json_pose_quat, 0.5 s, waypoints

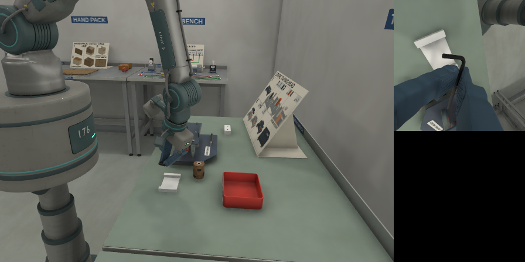R 429 -16 927, -27 26 -93, -77 51 37, 4. Base. Camera 615 -716 1324, -12 92 -38, 99 13 1
{"arm": {"position": [0.429, -0.016, 0.927], "rotation": [0.059, 0.459, -0.868, -0.182], "gripper": 0.004}, "base": [0.000, 0.000, 0.000]}

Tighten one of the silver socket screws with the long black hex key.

{"arm": {"position": [0.441, 0.006, 0.974], "rotation": [0.011, 0.139, -0.947, -0.288], "gripper": 0.000}}
